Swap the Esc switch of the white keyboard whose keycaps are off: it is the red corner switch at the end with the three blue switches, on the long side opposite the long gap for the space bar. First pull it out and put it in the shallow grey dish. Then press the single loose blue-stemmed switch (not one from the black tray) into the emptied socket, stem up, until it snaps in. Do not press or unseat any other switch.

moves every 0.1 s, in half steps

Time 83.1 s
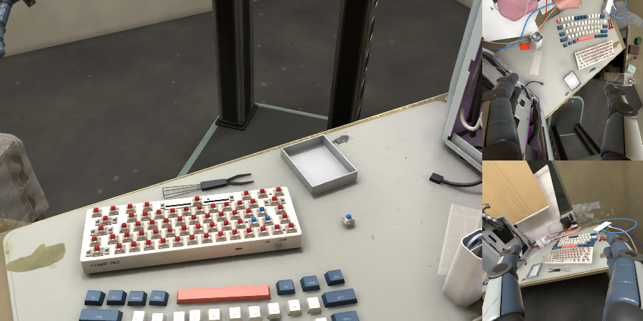C541 R427582422555507417421538452126t500425646i512574647m488574647e411572490 L569559390464590476408469525126t500575645i512426647m488426647e583513426

R500498500 L500498500
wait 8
R502500497 L496500499t500499500i500501500m500501500
R514506483502504511500 L483502496503496499500t500488500i500512500m500512500
R529510464503508521500 L467506492506492499500i500512500m500512500
R543514447506510531500 L452512489508486496500t500489500i500511500m500511500
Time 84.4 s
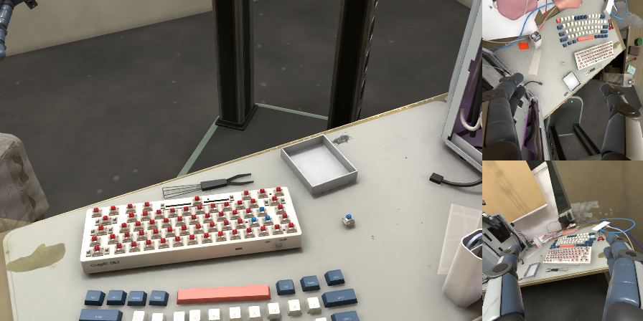C541 R429583420553510416419535453126t500425646i512574647m488574647e414571489 L566559389464590477408469523113t500566646i512435647m488435647e581513426

R548518438507512533500 L441518487511484495500t500492499i500511499m500511499
R550520435507512536500 L438524485511482495500t500494500i500511500m500511500
R552520433509512537500 L436528484511482495500t500494500i500511500m500511500
R552520433511510538500 L439532483509480497500t500494500i500512499m500512499
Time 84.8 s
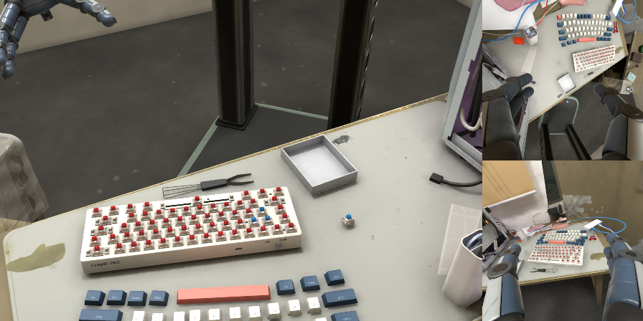C541 R437587409544524413410519460126t500425646i512574647m488574647e425568482 L556563387469593479405471512093t500558646i512448647m488448647e570515423

R552522433511510538500 L442534483509480494500t500493500i500512496m500512496
R550522435511508538500 L445538482509480494500t500492500i500512491m500512491
R550524435511508538500 L445542482509482494500t500492500i500514485m500514485
R549524434512506537500 L446544483508480496500t500491497i500511488m500511488
